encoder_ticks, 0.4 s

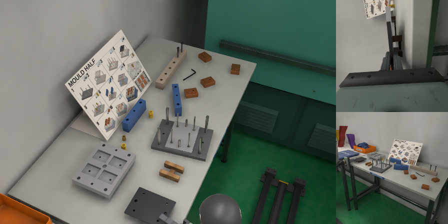R joints 57 55 -8 125 129 95 -86, 415 -381 890, 98 -19 0, 0 0 -100, 8. Torso joints 510. Base. Camera 155 117 1991, 30 -63 -72, -90 -43 0
2701,2671,1956,3472,3519,3126,1074,8,510,0,0,2048

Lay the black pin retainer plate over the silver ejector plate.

2698,2624,1951,3493,3516,3109,1093,0,510,0,0,2048
